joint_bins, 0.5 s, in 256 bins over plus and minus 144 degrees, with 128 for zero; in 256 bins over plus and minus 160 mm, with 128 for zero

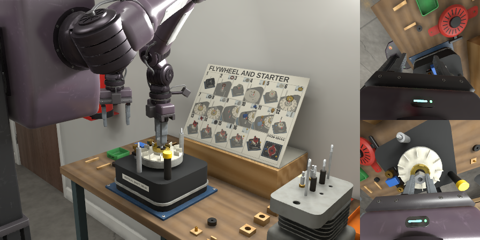R joints 118 1 -133 104 -44 18 -152, 419 -4 187, 0 0 -100, -31 -95 0, 25. L joints 111 48 -125 120 -67 2 38, 399 207 198, 0 0 -100, 86 -51 0, 68. Torso joints 810. Base. Camera -332 -818 598, 68 66 -30, 70 -72 0

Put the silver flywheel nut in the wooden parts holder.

133 132 131 132 125 131 133 38 128 128 128 128 128 128 128 158 128 128 128 128
